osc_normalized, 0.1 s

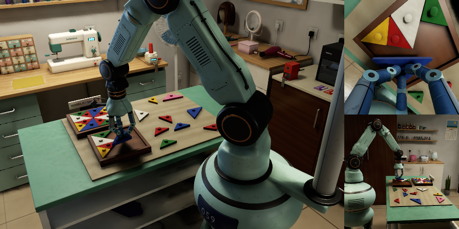R 91 -440 91, -1 0 -100, -99 -16 1, 9, tips 0 -10 147, 12 7 147, -12 7 146. Base. Camera 592 374 672, -60 -65 -48, -73 68 -1

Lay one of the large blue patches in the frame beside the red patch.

[0.067, 0.022, -0.025, 0.005, 0.002, -0.100, 1.00, 0.000, 0.000, 0.000, 0.000, 0.000, 0.000, 0.000, 0.000, 0.000, 0.000, 0.000, 0.000]
